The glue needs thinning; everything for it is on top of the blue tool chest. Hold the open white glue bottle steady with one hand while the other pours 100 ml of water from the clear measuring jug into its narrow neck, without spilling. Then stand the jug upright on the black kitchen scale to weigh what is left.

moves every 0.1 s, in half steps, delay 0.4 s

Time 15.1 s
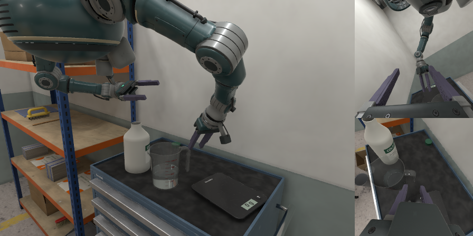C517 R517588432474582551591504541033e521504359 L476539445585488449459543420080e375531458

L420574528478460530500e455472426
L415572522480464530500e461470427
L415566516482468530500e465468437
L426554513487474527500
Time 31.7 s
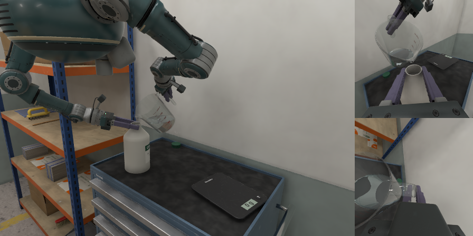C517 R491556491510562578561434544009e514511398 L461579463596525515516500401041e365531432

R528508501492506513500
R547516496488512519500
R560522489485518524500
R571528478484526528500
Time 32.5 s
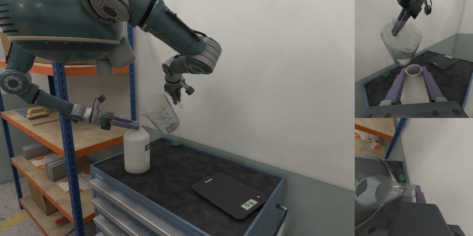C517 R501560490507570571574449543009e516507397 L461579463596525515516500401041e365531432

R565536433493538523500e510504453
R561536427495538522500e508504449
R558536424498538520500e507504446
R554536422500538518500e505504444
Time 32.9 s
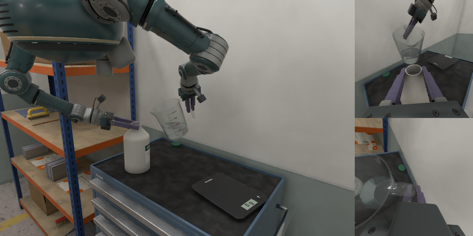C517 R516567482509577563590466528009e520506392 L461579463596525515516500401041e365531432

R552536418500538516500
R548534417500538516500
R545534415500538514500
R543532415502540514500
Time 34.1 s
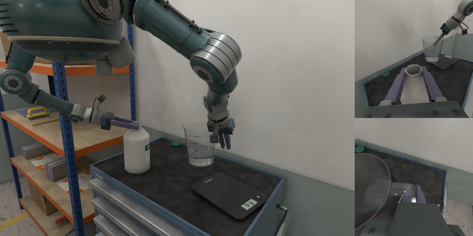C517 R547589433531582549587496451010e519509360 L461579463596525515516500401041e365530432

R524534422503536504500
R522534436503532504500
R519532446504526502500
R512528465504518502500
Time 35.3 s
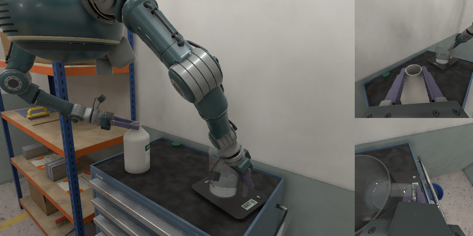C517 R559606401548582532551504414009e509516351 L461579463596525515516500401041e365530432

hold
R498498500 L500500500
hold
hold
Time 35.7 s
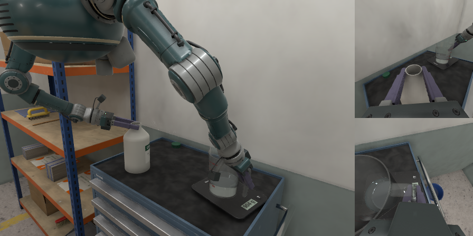C517 R559606401548582533551504414009e509516351 L461579463596525515516500401041e365530432

R500498500
R500496500500500500500
hold
hold
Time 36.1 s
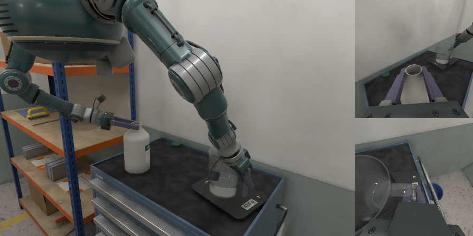C517 R559606401548582532551504414009e509516351 L461579463596525515516500401041e365531432

hold
hold
R500496500500500500500
hold
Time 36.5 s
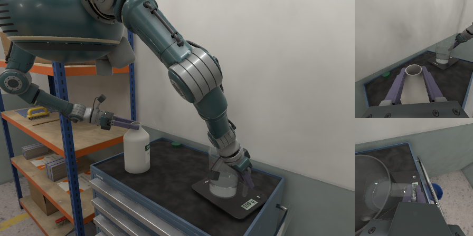C517 R559606401548582531551503414009e509516351 L461579463596525515516500401041e365530432

hold
hold
R500502500502500500523 L500500500500500500539
hold
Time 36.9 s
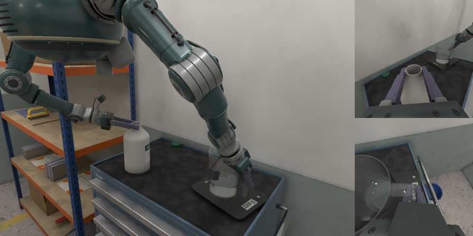C517 R559606401549582531551502414009e509516350 L461579463596525515516500401041e365530432

hold
hold
hold
hold
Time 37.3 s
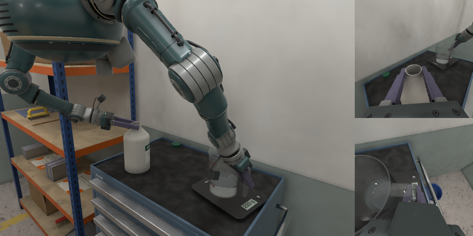C517 R559606401549581531551503414009e509516350 L461579463596525515516500401041e365530432

hold
hold
hold
hold
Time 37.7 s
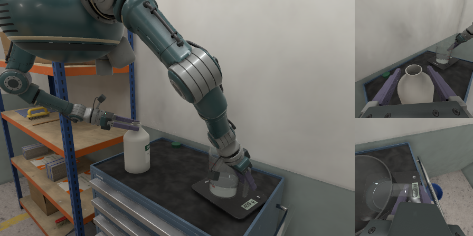C517 R559606401549581532551503414032e508516350 L461579463596525515516500401077e365530432

hold
R498502500 L498500500
R496502498502500502500 L492500499
R491492493 L478496495
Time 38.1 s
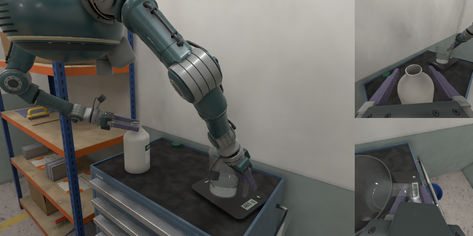C517 R559606401549581532551503414032e508516350 L461579463596525515516500401080e365530432

R483474488 L461490493
R474456483 L443484491
R468446480 L431478490
R470442480 L427472489
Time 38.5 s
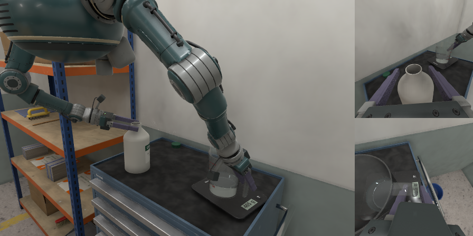C517 R558606401548582532551504414032e508516350 L460579463596525515516500401080e365530432

R474444483 L425466489
R481458488 L437460490
R489474495 L449454492
R496488500 L466460496
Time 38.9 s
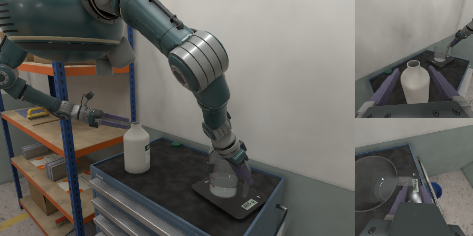C517 R553597397548582532551504414032e509510343 L448575461595526515516500401080e357525429

L482474498
L496488500
L500494500
R500500500
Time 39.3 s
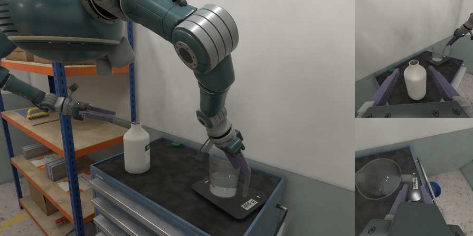C517 R550589395548582532551504414032e511501338 L436567459595526515516500401080e348515425

L500500500
hold
R500498500
R500492500
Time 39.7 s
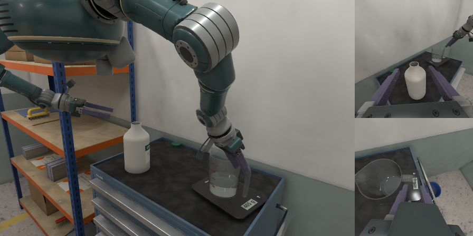C517 R550589395548582532551504414032e511501338 L435565459596525515516500401080e345512424

R498482498
R499462496
R497444496
R496436498
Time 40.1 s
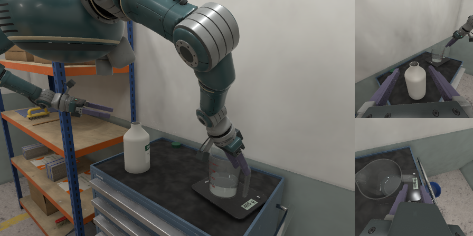C517 R550589395548582532551504414032e511501338 L435565459596525515516500401080e345512424

R496442500
R496462500
R498480500
hold
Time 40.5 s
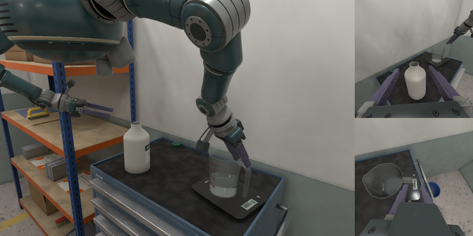C517 R549580394548582532551504414032e514493337 L435565459596525515516500401080e345512424

hold
R500500500
hold
hold
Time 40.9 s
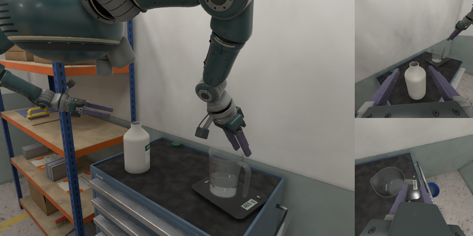C517 R548573394548582532551504414032e519481340 L435565459596525515516500401080e345512424

hold
hold
hold
hold
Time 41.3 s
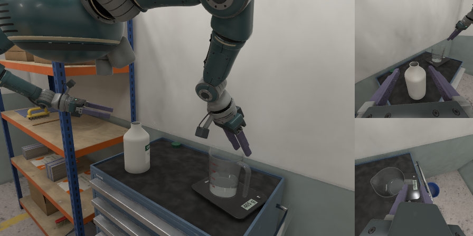C517 R548573394548582532551504414032e519480341 L435565459596525515516500401080e346512424

hold
hold
hold
hold
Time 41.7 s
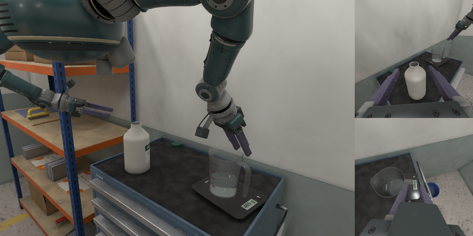C517 R548573394548582532551504414032e519480341 L435565459596525515516500401080e346512424

hold
hold
hold
hold
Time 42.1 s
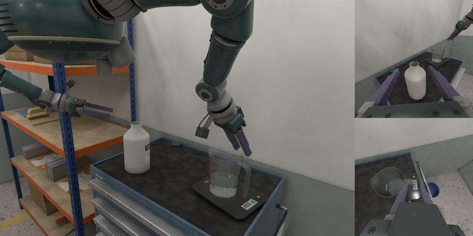C517 R548573394548582532551504414032e519480341 L435565459596525515516500401080e346512424

hold
hold
hold
hold
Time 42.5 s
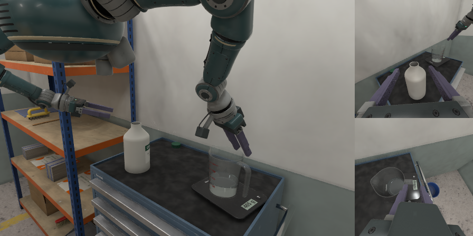C517 R548573394548582532551504414032e519480341 L435565459596525515516500401080e346512424

done
